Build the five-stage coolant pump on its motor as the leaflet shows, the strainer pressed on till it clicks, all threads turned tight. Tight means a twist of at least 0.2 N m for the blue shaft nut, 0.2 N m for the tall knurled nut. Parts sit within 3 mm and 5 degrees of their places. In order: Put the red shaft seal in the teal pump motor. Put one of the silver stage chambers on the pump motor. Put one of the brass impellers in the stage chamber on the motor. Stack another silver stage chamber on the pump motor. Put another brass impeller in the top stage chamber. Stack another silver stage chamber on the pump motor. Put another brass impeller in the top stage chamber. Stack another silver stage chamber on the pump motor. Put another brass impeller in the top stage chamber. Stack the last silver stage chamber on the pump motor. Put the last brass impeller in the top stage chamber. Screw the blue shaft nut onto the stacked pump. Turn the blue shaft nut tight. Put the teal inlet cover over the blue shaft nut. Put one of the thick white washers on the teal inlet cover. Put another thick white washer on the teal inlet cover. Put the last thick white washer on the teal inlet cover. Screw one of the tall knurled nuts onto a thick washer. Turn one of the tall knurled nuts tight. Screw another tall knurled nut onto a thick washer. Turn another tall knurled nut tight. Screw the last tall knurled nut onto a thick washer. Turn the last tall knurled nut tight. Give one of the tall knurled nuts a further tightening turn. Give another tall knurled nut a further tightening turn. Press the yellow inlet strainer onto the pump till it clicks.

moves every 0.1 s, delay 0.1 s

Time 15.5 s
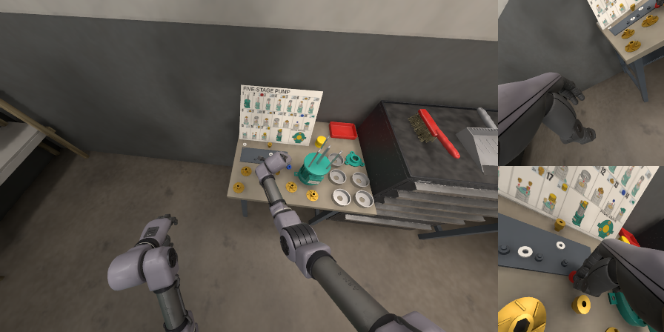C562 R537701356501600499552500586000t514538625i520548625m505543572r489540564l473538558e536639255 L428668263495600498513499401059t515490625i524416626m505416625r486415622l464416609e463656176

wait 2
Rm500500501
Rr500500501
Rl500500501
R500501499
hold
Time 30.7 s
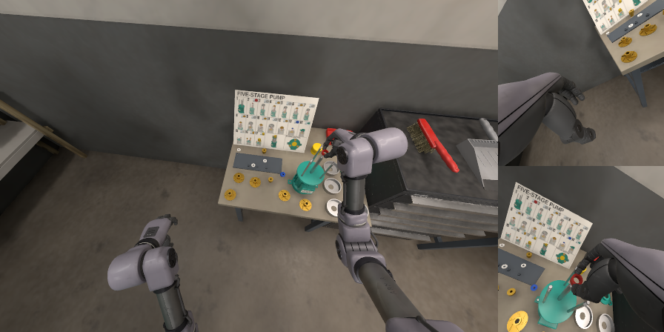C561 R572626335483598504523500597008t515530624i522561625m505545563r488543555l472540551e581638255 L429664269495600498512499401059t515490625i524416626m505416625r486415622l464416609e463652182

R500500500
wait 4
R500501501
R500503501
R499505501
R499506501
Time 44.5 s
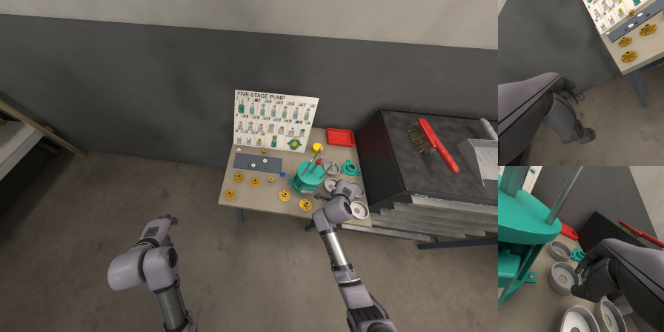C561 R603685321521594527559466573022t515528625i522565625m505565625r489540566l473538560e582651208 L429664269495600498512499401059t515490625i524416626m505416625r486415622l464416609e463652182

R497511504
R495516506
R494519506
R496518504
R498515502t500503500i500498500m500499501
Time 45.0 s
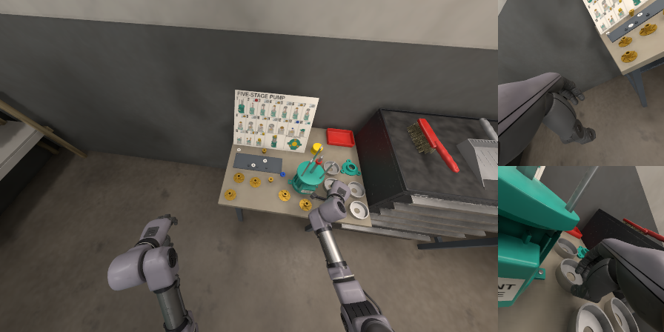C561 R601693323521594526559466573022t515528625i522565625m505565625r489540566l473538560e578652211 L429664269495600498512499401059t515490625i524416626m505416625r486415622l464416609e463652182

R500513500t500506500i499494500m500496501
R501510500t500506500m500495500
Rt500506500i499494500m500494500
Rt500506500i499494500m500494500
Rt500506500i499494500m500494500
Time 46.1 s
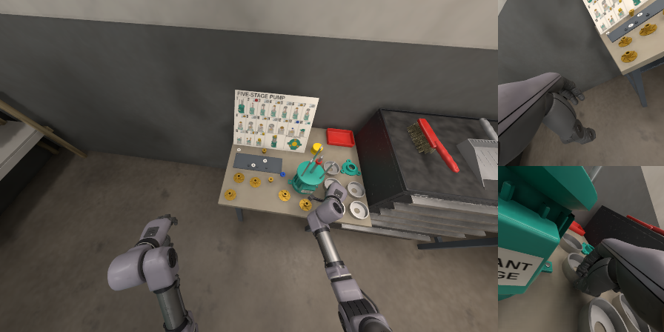C561 R601697323521594526559466574000t515540624i521554625m505554625r489540564l473538558e577652211 L429664269495600498512499401059t515490625i524416626m505416625r486415622l464416609e463652182

Rt506538478r500500497l500500498
R500498501m500481488r500500497l500500498
Ri498478489r500501497l500500498
hold
Rr500501498l500501498
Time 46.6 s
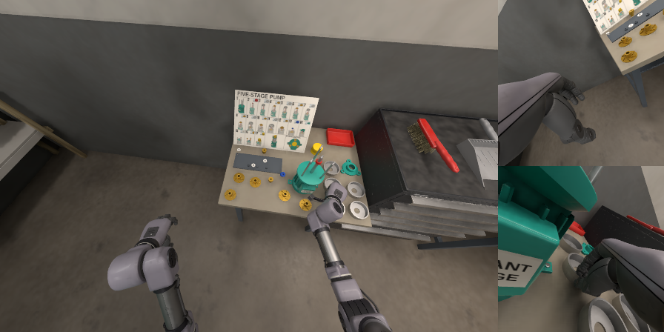C561 R601697323521594526559466574000t514541624i521554625m505554625r488541558l473538553e577652211 L429664269495600498512499401059t515490625i524416626m505416625r486415622l464416609e463652182

hold
Rt507537478r500501498l500501498
R500495501
R500488501
R500481500501500500500r500501499l500501499
R499476500
R497470500
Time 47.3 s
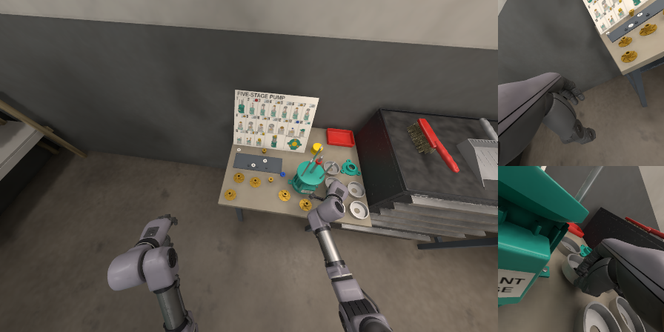C561 R601692324521594527559466573000t515541624i521554626m505555625r488543556l472540551e578652211 L429664269495600498512499401059t515490625i524416626m505416625r486415622l464416609e463652182

R495464501500498499500
R494458501501497499500
R493451501501497499500
R492446501501497499500
R491445501501497499500
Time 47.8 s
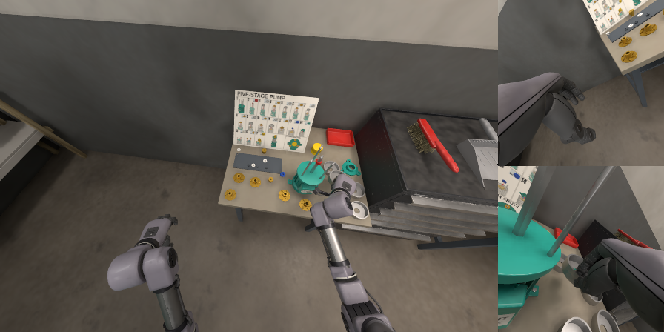C561 R598673324521594528556465575000t515541624i521554626m505555625r488543555l472540551e579651211 L429664269495600498512499401059t515490625i524416626m505416625r486415622l464416609e463652182

R491444501501497500500
R491444501500497500500
R492446501500497499500
R492449501501497499500
R492456501
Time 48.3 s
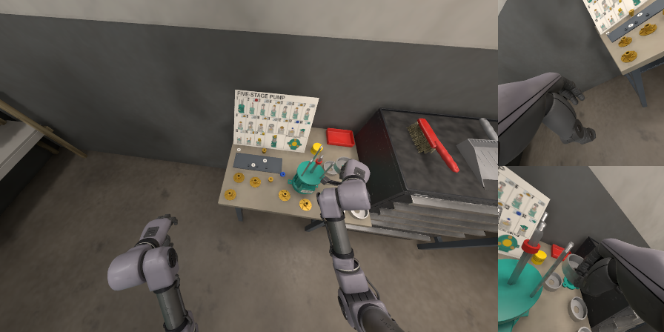C561 R593642324520593530551464578000t515541624i521554626m505555625r488543555l472540551e578651224 L429664269495600498512499401059t515490625i524416626m505416625r486415622l464416609e463652182

R493463501501498500500
R494472501501498500500
R495480501500498499500
R491486501500496499500
R484490501501494499500
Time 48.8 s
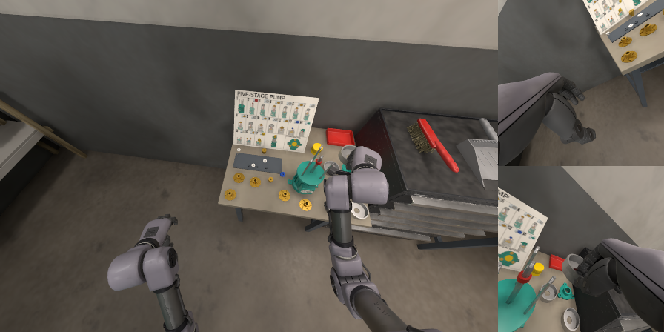C561 R589626324519593531548463580000t515541624i521554626m505555625r488543555l472540551e573649235 L429664269495600498512499401059t515490625i524416626m505416625r486415622l464416609e463652182

R475493501502491499500
R467496502503489499500
R466498502503488499500
R469499502503489499500t507536479i498477488m500480488
R476499501502491499500
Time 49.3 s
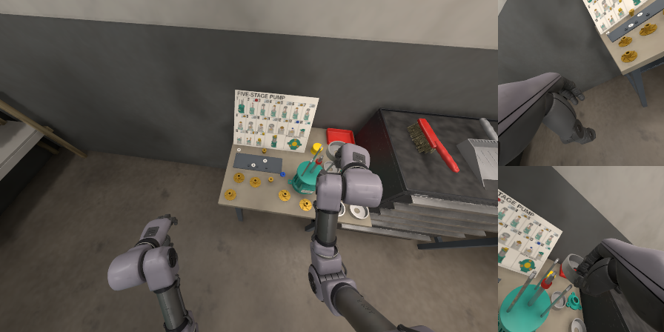C561 R576624325515592537534460585000t515541624i521554626m505555625r488543555l472540551e557650235 L429664269494600498512499401059t515490625i524416626m505416625r486415622l464416609e463652182

R483500501502494500500
R491499501501496500500
R497499500
hold
R500500500
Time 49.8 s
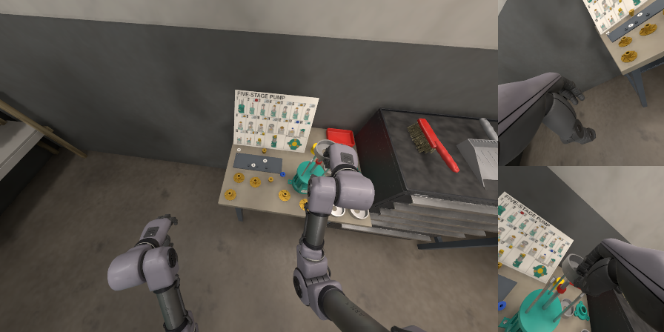C561 R568624326511591540525458588000t515541624i521554626m505555625r488543555l472540551e547650233 L429664269495600498512499401059t515490625i524416626m505416625r486415622l464416609e463652182

hold
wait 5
R500500500
hold
hold
hold
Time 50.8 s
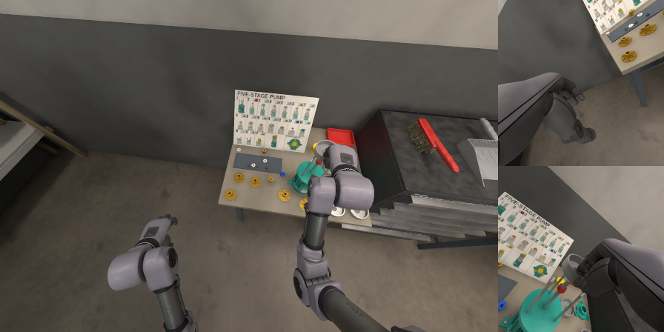C561 R568624326511591540525459588000t515541624i521554626m505555625r488543555l472540551e547650233 L429664269495600498512499401059t515490625i524416626m505416625r486415622l464416609e463652182

R500500500t506536480
R499502499
R499504499500500500500
R499505500
R500504500500500500500
R500504500
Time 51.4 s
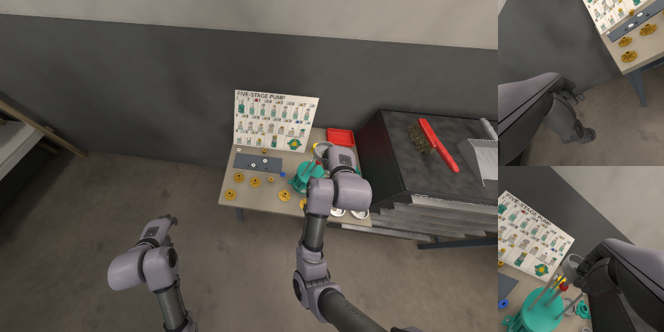C561 R568626326511591539525459588000t515541624i521554626m505555625r488543555l472540551e547650231 L429664269495600498512499401059t515490625i524416626m505416625r486415622l464416609e463652182

R500505500500500500500
R500506500
R500505500
R500505500
R500503500
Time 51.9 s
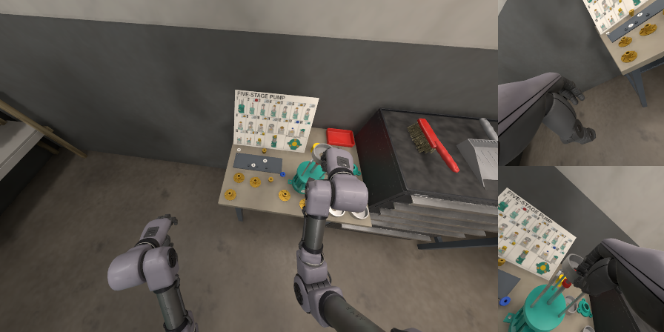C561 R568629325511591539525459588000t515541624i521554626m505555625r488543555l472540551e547651228 L429664269495600498512499401059t515490625i524416626m505416625r486415622l464416609e463652182

hold
hold
hold
R500506500
R500513500
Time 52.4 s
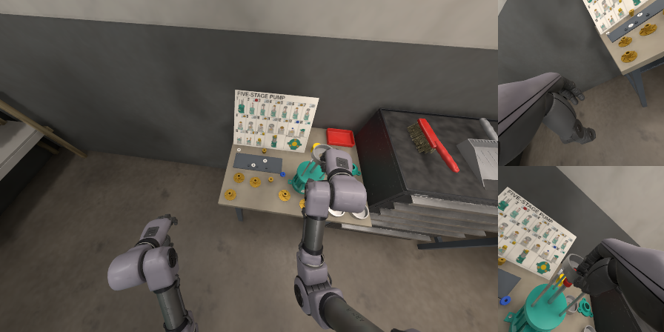C561 R568631325511591539525459588000t515541624i521554626m505555625r488543555l472540551e548651227 L429664269495600498512499401059t515490625i524416626m505416625r486415622l464416609e463652182

R500521500
R500524500
R500529500
R500529500
R500529500
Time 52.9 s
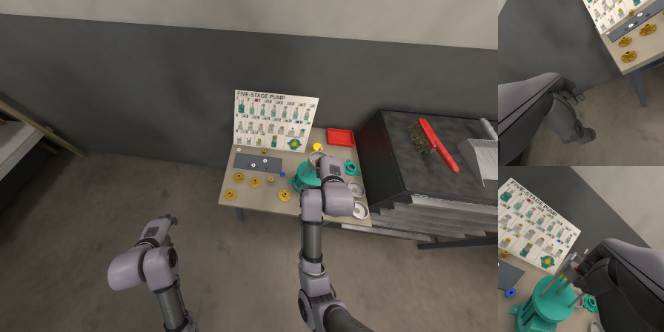C561 R568645325511591539525460588000t515541624i521554626m505555625r488543555l472540551e550653217 L429664269495600498512499401059t515490625i524416626m505416625r486415622l464416609e463652182

R500530500
R501529500t506535481i498476487m500480487
R501528500
R500524500
R500519500
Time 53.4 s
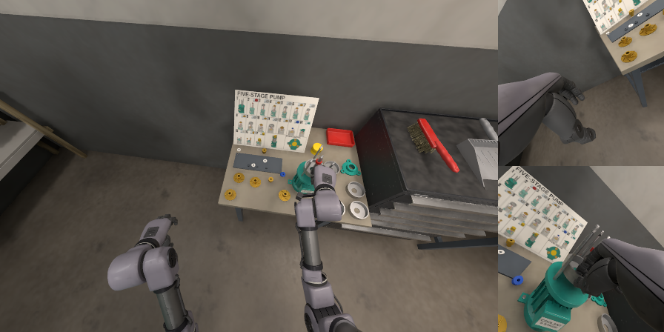C561 R568660326511591539525460588000t515540624i521554625m505554625r488543555l472540551e554653209 L429664269495600498512499401059t515490625i524416626m505416625r486415622l464416609e463652182

R500513500
R500508500
R500503500
R500501500
hold
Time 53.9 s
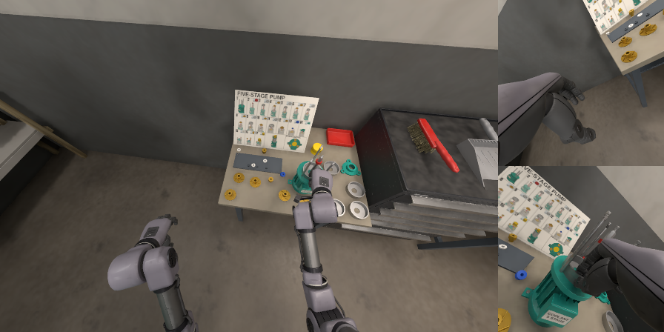C561 R568664326511591539525459588000t515541624i521554625m505554625r488543555l472540551e554653208 L429664269495600498512499401059t515490625i524416626m505416625r486415622l464416609e463652182

hold
Rt503519492i499487494m500489494
Rt500499500i500499500m500499500
Ri500501500m500501500
hold
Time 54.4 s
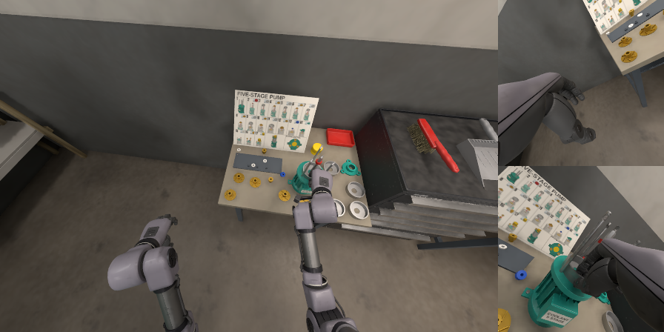C561 R568664325511591539525459588002t515539624i521555626m505556626r488543555l472540551e554654208 L429664269495600498512499401059t515490625i524416626m505416625r486415622l464416609e463652182

Rt500500499i500500499m500500499
R500501500t500499500i500500499m500500499
R500501500t500495500i500504499m500504499r500500501
Rt500494501i501506500m500505500r500498505l500499504
Rt500493501i500505500r500499505l501498505
Rt500493501i500501500m500501500r500499505l501498506
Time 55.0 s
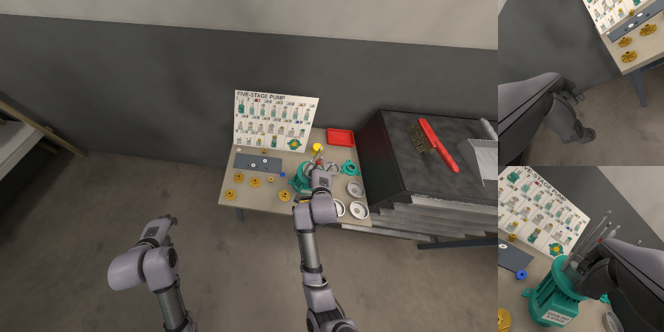C561 R568664325511591539525459588009t515536624i522560625m505560625r488542557l472539552e554654208 L429664269495600498512499401059t515490625i524416626m505416625r486415622l464416609e463652182

R500497500t500493501r500499505l500499504
R500491499t500493501m500499500r500499505l500500503
R499482500
R499474501t500502500
R500467501t500504500
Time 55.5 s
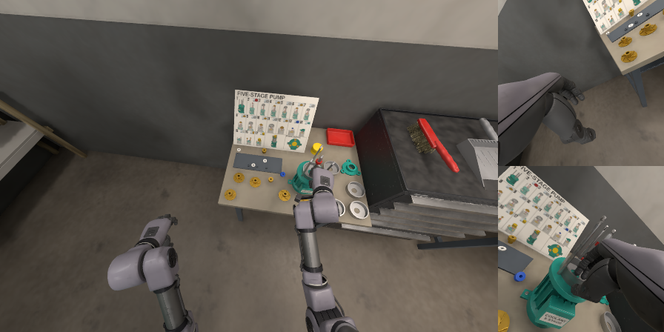C561 R568660325511591539525459588017t515529625i522561625m505561625r489541565l473538559e553653209 L429664269495600498512499401059t515490625i524416626m505416625r486415622l464416609e463652182

R501458500
R500454501
R500457501
R500461500
R500467500
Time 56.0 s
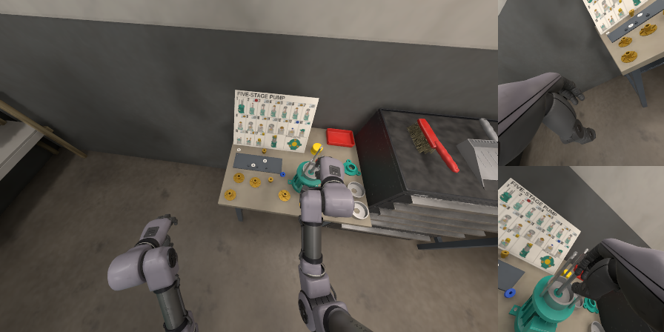C561 R568638325511591540525459588013t515533625i522561625m505561625r489541566l473538559e549652223 L429664269495600498512499401059t515490625i524416626m505416625r486415622l464416609e463652182

R500475500
R500483500
R500491500
R500496500
hold
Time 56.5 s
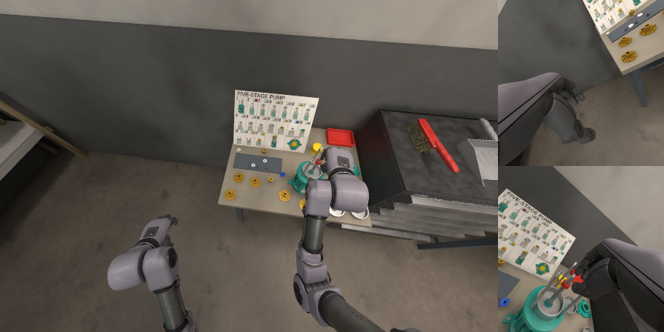C561 R568628325511591539525459588013t515533625i522561625m505561625r489541566l473538559e547651230 L429664269495600498512499401059t515490625i524416626m505416625r486415622l464416609e463652182

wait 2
Rt500499500i500502501
Rt499490502i501513503m500493494
Rt499474502i502528503m500482476
Rt500463499i503536499m500485461
Rt501467496i503529496m500494462
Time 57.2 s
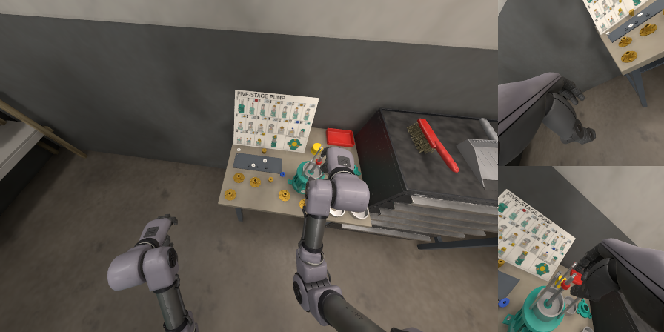C561 R568628325511591539525459588035t514515627i524583629m505546608r489541566l473538559e547651230 L429664269495600498512499401059t515490625i524416626m505416625r486415622l464416609e463652182

Rm500499478
Rt500491498
Rm500500495
Rm500501497
hold
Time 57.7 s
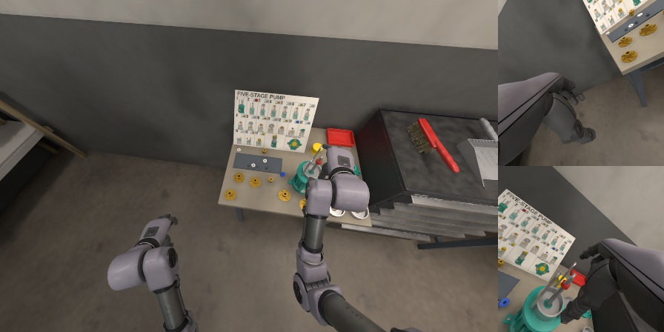C561 R568628325511591539525459588071t515488623i526605625m505543576r489541566l473538559e547651230 L429664269495600498512499401059t515490625i524416626m505416625r486415622l464416609e463652182

Rt500501500i499496501
R497502501499498501500t500504501i499492501
R492504503498496501500t500507501i499490501
R487506504497493502500t500509501i499490500
R481509506496490502500t500510501i499490500
R476512507495487503500t500511500i499490500
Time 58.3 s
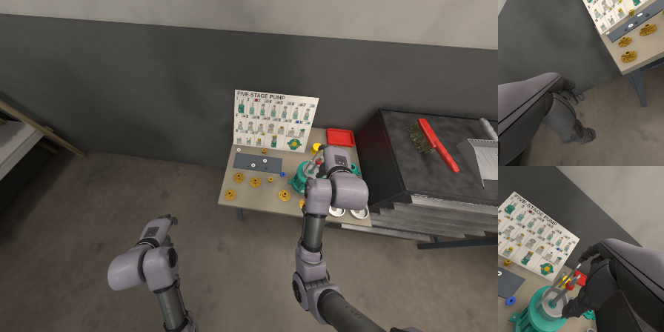C561 R564630327506593537519463591056t515497624i525592626m505544575r489541566l473538559e546650231 L429664269495600498512499401059t515490625i524416626m505416625r486415622l464416609e463652182

R472514509494485504500t500511500i499490500
R472513509494484503500t500511500i499490500
R473513509495485503500t500510500i499489500
R477511507495488503500t500510500i500495500
R481510506496490502500t500509500i500495500
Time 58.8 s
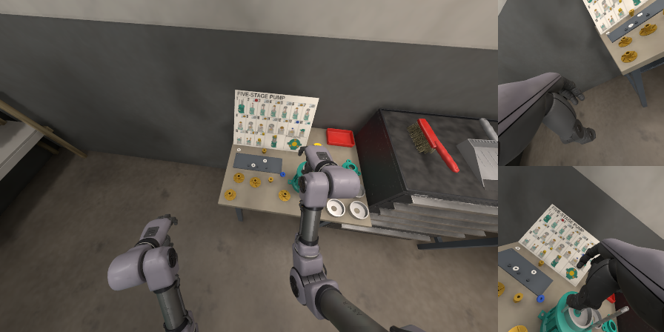C561 R549637331493596527496473596031t515513625i523575626m505544575r489541566l473538559e544649235 L429664269495600498512499401059t515490625i524416626m505416625r486415622l464416609e463652182

R485509505497492501500t500498500
R488510503497493501500t501510498i499483496m500500498r500500499l500500499
R488514503497493501500t500501500i500499500m500500499r500499501l500500501
R486519505497492501500i500502500m500500501l500500501
R481527507496490501500t499499501i500507502m500500501
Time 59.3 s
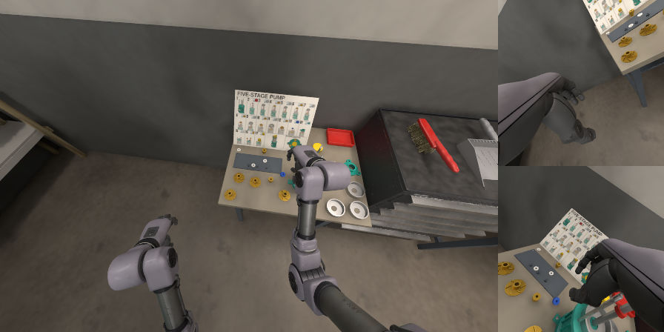C561 R542642332488597521484478596016t516522624i522564624m505544573r489540565l473538559e544648236 L429664269495600498512499401059t515490625i524416626m505416625r486415622l464416609e463652182

R477532508495489501500
R473538508494487501500t500502500i500501500
R471541509493485501500
R471542509493485500500
R471542510494485500500
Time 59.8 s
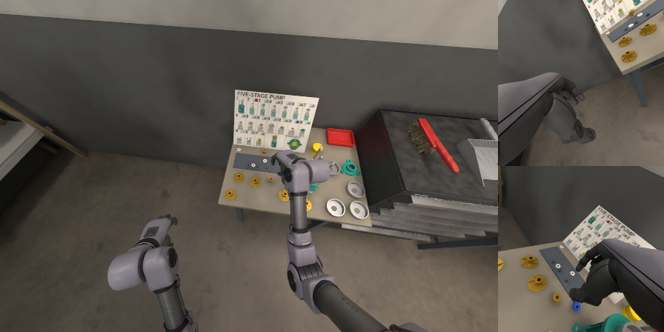C561 R528662336484599505460489591020t515522625i523571625m505544574r489540566l473538560e542647239 L429664269495600498512499401059t515490625i524416626m505416625r486415622l464416609e463652182

R472538509494487500500
R475535508495488499500
R479529506496490499500
R484523505497492500500
R488517503498494500500
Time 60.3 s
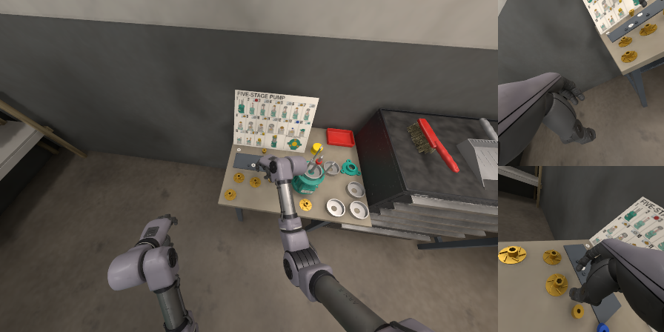C561 R515680340485599493442497582020t515522625i523571625m505544574r489540566l473538560e540644245 L429664269494600498512499401059t515490625i524416626m505416625r486415622l464416609e463652182

R493511503499497499500
R496506501499498499500
hold
R500500500
R500500500
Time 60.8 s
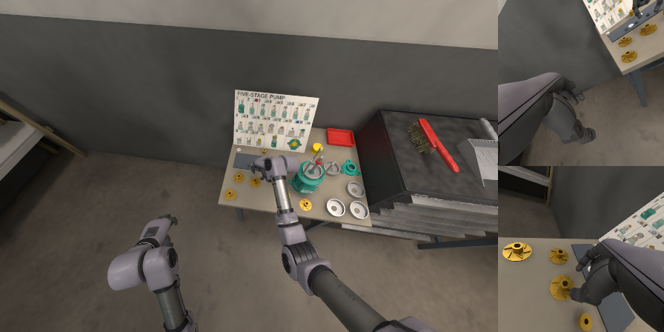C561 R512685341487598489437500578020t515522625i523571625m505544574r489540566l473538560e539642249 L429664269495600498512499401059t515490625i524416626m505416625r486415622l464416609e463652182

hold
hold
R498505498
R496511496
R494515495
R494517496
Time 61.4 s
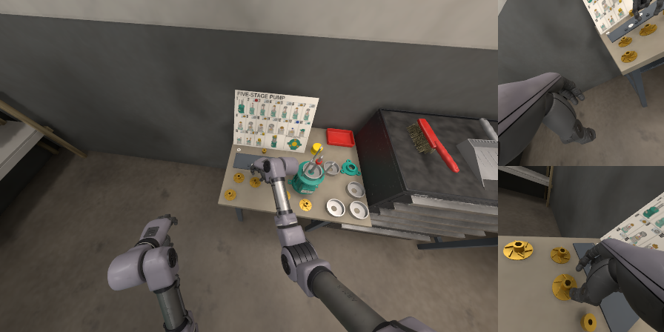C561 R510689340487598489437500578020t515522625i523571625m505544574r489540566l473538560e538642247 L429664269495600498512499401059t515490625i524416626m505416625r486415622l464416609e463652182

R496517497
R498515498t500503500i500499500
R500511499t500506500i500496500
R500509500t500509500i499492500
R500505500t500505500i499490500
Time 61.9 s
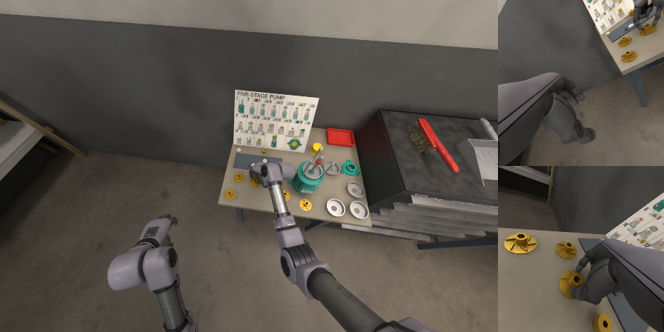C561 R509695339487598489437500578015t515526625i522568625m505544574r489540566l473538560e538643247 L429664269495600498512499401059t515490625i524416626m505416625r486415622l464416609e463652182

R500502500t500505500i500496500
Rt500499500i500498500
Rt501508498i500493498m500500499r500501499l500500499
R500500500t502515495i499485495m500500497r500500497l500500497
Rt502522492i498480491
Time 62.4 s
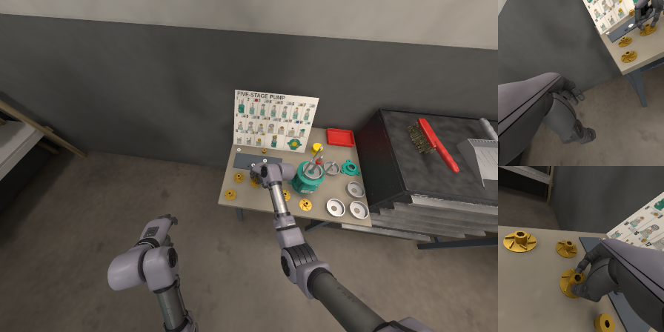C561 R509696339487598489437500578007t515531624i522561626m505544573r489540565l473538559e538643247 L429664269495600498512499401059t515490625i524416626m505416625r486415622l464416609e463652182

Rt502514496i499487495m500500497r500500497l500500497
Rt502508498i499492498m500500497r500500497l500500498
Rt503508498m500500497r500500497l500500498
Ri499492497m500500497r500500497l500500498
R500499500t503508498m500500497r500501497l500501498
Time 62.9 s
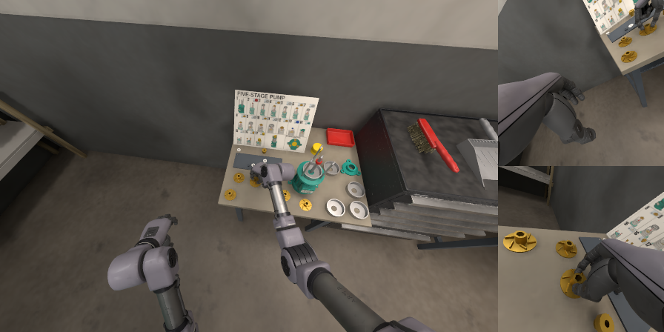C561 R509696339487598489437500578006t514531624i522561626m505544568r489540560l473538555e538643247 L429664269495600498512499401059t515490625i524416626m505416625r486415622l464416609e463652182

R500492500
R501485500500501500500m500500497r500501498l500501498
R504478500500502500500
R508474500500503500500t502510497i499491497m500501497r500501498l500501498
R515469500500505500500t502512496i499489496
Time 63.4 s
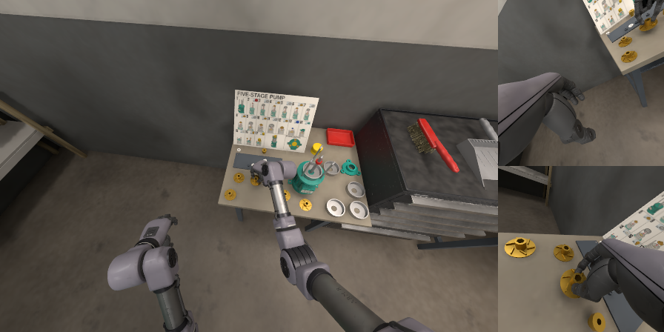C561 R510690339486599490439500579007t515531624i522561625m505544564r488541557l473539552e537643246 L429664269495600498512499401059t515490625i524416626m505416625r486415622l464416609e463652182

R522465499500507500500t502514495i499487495r500501499l500501499
R527460499500509500500t503516495i499485494
R530454499500511500500t504518494i499483493
R532452499499511500500t504520493i498481492r500501500
R531452498499511500500
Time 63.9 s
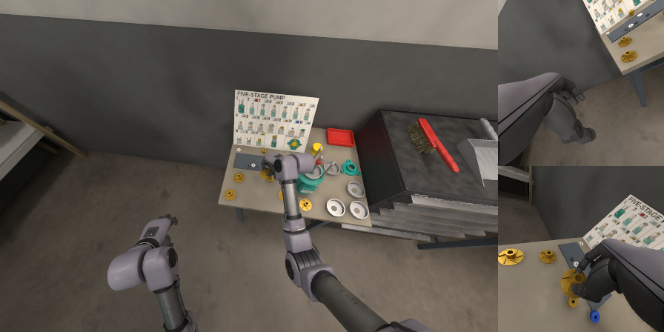C561 R523669338485599492452499588006t514531624i522560625m505545563r488542556l472540551e541645245 L429664269495600498512499401059t515490625i524416626m505416625r486415622l464416609e463652182

R532452499500511500500
R532451499500511500500t505520493
R531453499499510500500
R531453499499510500500
R530455499500510500500
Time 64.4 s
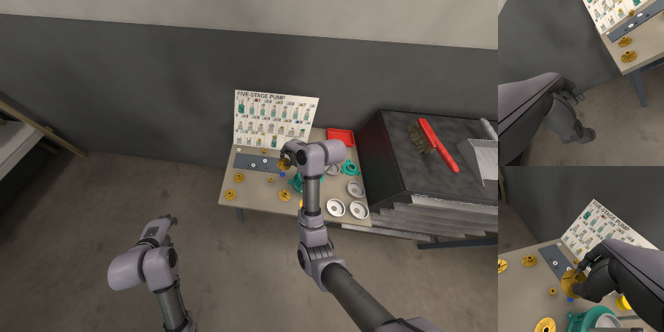C561 R541641337483598495471500596006t513531624i522560625m505545563r488543556l472540551e554643253 L429664269495600498512499401059t515490625i524416626m505416625r486415622l464416609e463652182

R529458499500510500500
R525465499500509500500
R522473499500508500500
R519483499499507500500
R519490499499506500500
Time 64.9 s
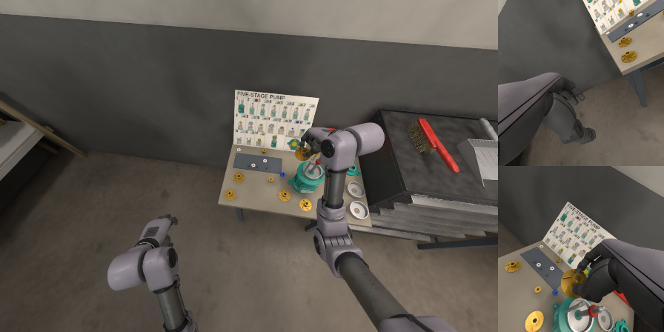C561 R554625337483598498487500599006t513531624i522560625m505545563r488543556l472540551e566638260 L429664269495600498512499401059t515490625i524416626m505416625r486415622l464416609e463652182

R524495499500508500500
R529498498500510500500
R532499498500511500500t506520493
R529499498500510500500
R522499499500508500500
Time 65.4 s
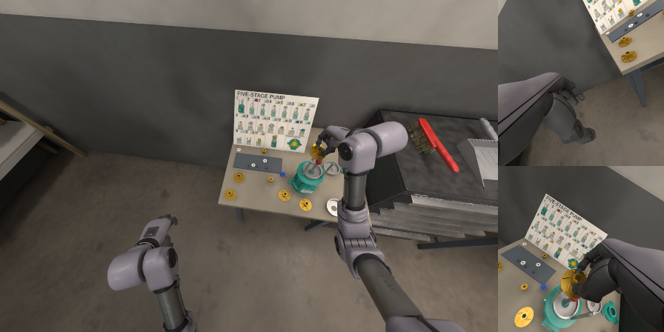C561 R568623336482598501504500600006t514531624i522560625m505545563r488543556l472540551e583636257 L429664269495600498512499401059t515490625i524416626m505416625r486415622l464416609e463652182

R514499499500505500500
R507500500
R502500500500501500500
hold
hold
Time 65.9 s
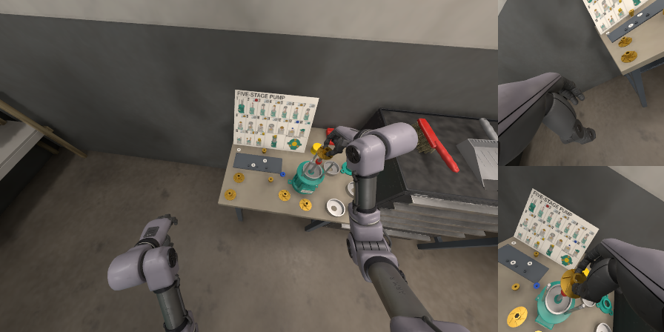C561 R572623336482598502509500600006t514531624i522560625m505545563r488543556l472540551e587636256 L429664269495600498512499401059t515490625i524416626m505416625r486415622l464416609e463652182

hold
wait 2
R500501500
R501503500499500501500
R501505500499500502500
R500505500499500502500
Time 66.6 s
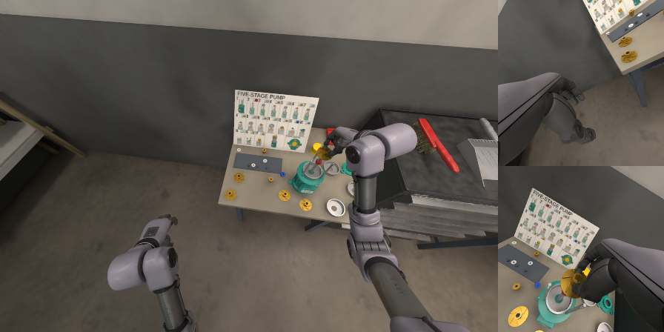C561 R572624336481598501509501600006t514531624i522560625m505545563r488543556l472540551e588636255 L429664269495600498512499401059t515490625i524416626m505416625r486415622l464416609e463652182

R500505501499500502500
R500505501
R500505500
R500505500
R500505500
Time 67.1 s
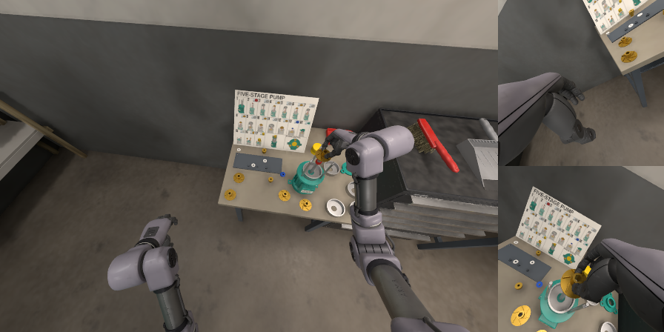C561 R572627336479598500509502600006t514531624i522560625m505545563r488543556l472540551e589636254 L429664269495600498512499401059t515490625i524416626m505416625r486415622l464416609e463652182

R500505500
R500505500
R500505500
R500505500
R500505500
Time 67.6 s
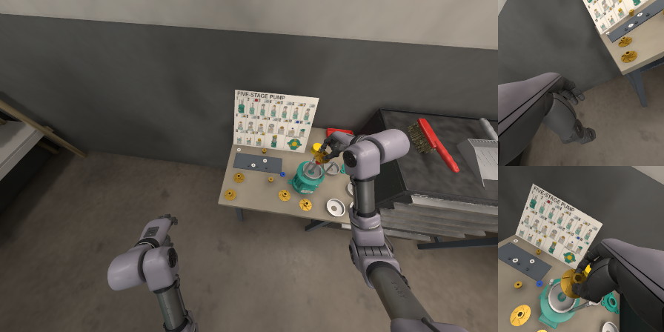C561 R572630336479598500509502600006t514531624i522560625m505545563r488543556l472540551e589637252 L429664269495600498512499401059t515490625i524416626m505416625r486415622l464416609e463652182

R500505500
R500505500
R500505500
R500505500
R500504500
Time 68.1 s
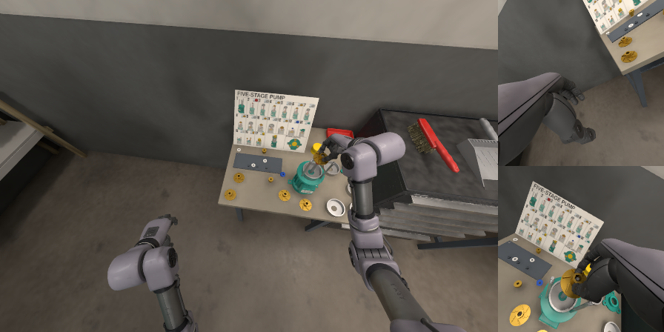C561 R572633336479598500509502600006t515531624i522560625m505545563r488543556l472540551e589639250 L429664269495600498512499401059t515490625i524416626m505416625r486415622l464416609e463652182

hold
hold
hold
R500502500500497500500
R500504500500495500500
R501506500500494500500
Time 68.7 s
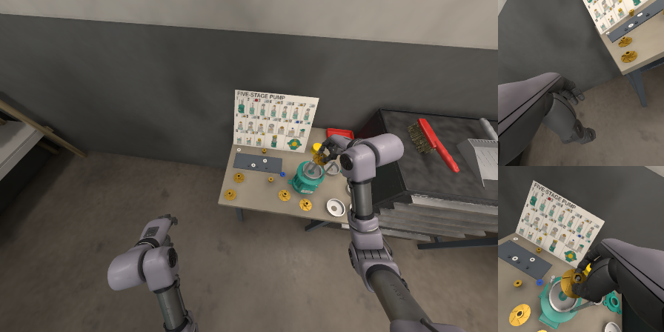C561 R572634336479598499507502600006t515531624i522560625m505545563r488543556l472540551e590639249 L429664269495600498512499401059t515490625i524416626m505416625r486415622l464416609e463652182

R501508500500493500500
R500509500500494500500
R500510500500496500500
R500516500
R500524500
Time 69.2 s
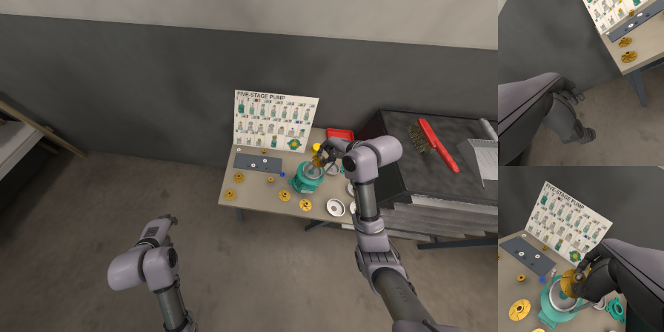C561 R572638336480598498497502600007t516531624i522560625m505545563r488543556l472540551e593639246 L429664269495600498512499401059t515490625i524416626m505416625r486415622l464416609e463652182

R500527499
R500526499
R500522500
R500517500500502500500
R500512499500504500500
